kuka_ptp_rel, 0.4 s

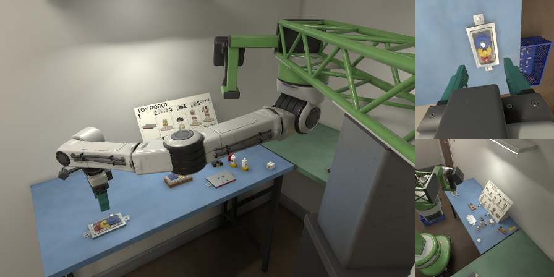R joints -123 85 96 53 -89 -83 128, 300 625 118, -1 -1 -100, -85 -52 1, 66. Torso joints 442. Base. Camera -423 299 733, 88 -4 -47, -4 -100 1

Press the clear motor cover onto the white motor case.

END
